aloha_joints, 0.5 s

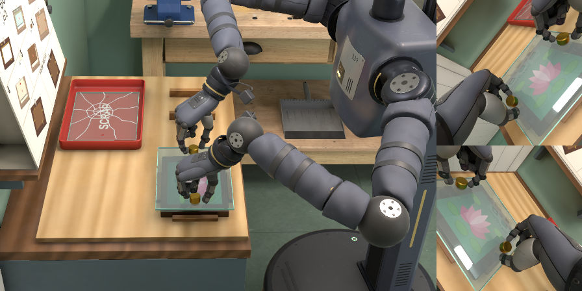R joints 100 15 -101 107 -120 72 -97, 506 55 69, 0 -1 -100, 96 28 0, 15, tips 15 25 124, 16 68 125, 7 43 70, -10 40 61, -21 40 55. L joints 63 61 -57 114 69 -69 21, 531 230 69, 0 1 -100, -88 48 0, 16, tips 16 -25 125, 15 -68 126, 7 -45 69, -10 -41 61, -22 -40 55. Torso joints 586. Base. Camera 754 1415 1092, -18 -79 -59, -98 20 3
[1.104, 1.061, -1.001, 1.988, 1.203, -1.198, 0.363, 0.17, 0.016, -0.025, 0.125, 0.015, -0.068, 0.126, 0.007, -0.045, 0.069, -0.010, -0.041, 0.061, -0.022, -0.040, 0.055, 1.748, 0.262, -1.763, 1.860, -2.100, 1.261, -1.689, 0.16, 0.015, 0.025, 0.124, 0.016, 0.068, 0.125, 0.007, 0.043, 0.070, -0.010, 0.040, 0.061, -0.021, 0.040, 0.055, 0.586, 0.000, 0.000, 0.000]

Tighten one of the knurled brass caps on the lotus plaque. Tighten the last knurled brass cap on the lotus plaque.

[1.054, 0.843, -0.949, 2.080, 0.718, -1.761, 1.249, 0.08, 0.015, -0.032, 0.123, 0.015, -0.062, 0.125, 0.007, -0.044, 0.073, -0.010, -0.040, 0.066, -0.021, -0.039, 0.060, 1.735, 0.406, -1.779, 1.754, -1.638, 0.774, -2.824, 0.07, 0.016, 0.034, 0.122, 0.016, 0.060, 0.124, 0.007, 0.043, 0.073, -0.010, 0.040, 0.066, -0.021, 0.039, 0.059, 0.586, 0.000, 0.000, 0.000]
